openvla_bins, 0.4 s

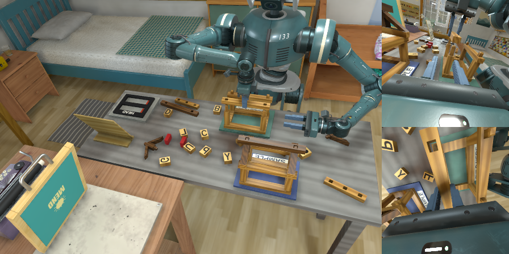R 240 -107 1230, 12 70 71, 33 -70 63, 24. L 410 -27 1191, -94 -15 31, 33 -70 64, 37. Base. Camera 1001, -12 -70 -70

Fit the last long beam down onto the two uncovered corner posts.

129 130 130 128 128 128 0 128 128 128 128 128 128 85 128 128 128
